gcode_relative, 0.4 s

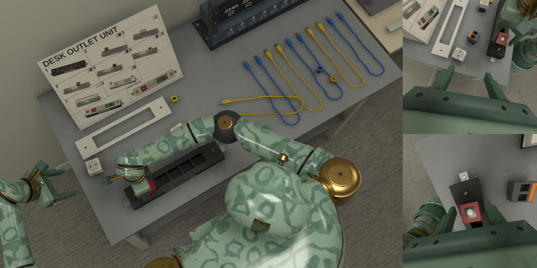R 395 190 72, -8 5 -100, 100 -4 -9, 64. L 497 377 166, 5 -57 -82, -100 -9 -1, 69. Base. Camera 34 164 1430, 29 -16 -94, -50 -86 -1

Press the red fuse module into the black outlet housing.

T1 G91 G1 X-3.5 Y-9.4 Z-5.9 A-1.0 B-4.1 C2.6 S64.2
